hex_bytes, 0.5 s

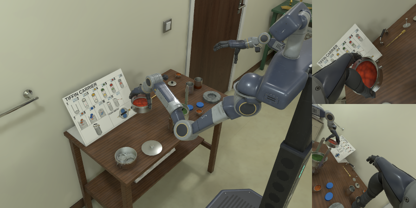R 405 896 1594, -50 86 6, -86 -50 12, 96, tips 15 -28 114, 22 121 114, 4 121 116, -13 122 112, -28 115 94. L -74 1040 1346, -1 100 0, 66 1 -75, 96, tips 16 13 122, 22 -111 120, 4 -111 124, -13 -108 121, -28 -103 103. Base. Camera 1255, 0 62 79, 100 0 0

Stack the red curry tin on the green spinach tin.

800800800800800800000800800800800800800800800800800800800800800800A2196E2BE7FB8027880417F580E8028008008008008008007FF8117FF800800800800800800
